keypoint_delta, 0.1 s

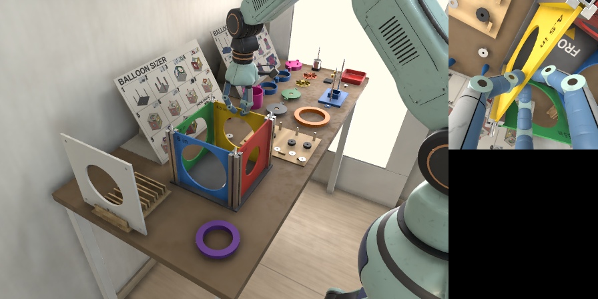R 47 504 870, -2 100 -2, -53 -3 -85, 12, tips 0 -6 146, 14 11 147, -14 11 147. Base. Camera 690, 0 60 80, 100 0 0

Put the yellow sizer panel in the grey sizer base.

R500496500503501505497501495t500495500i504501500m496500500 B500500500
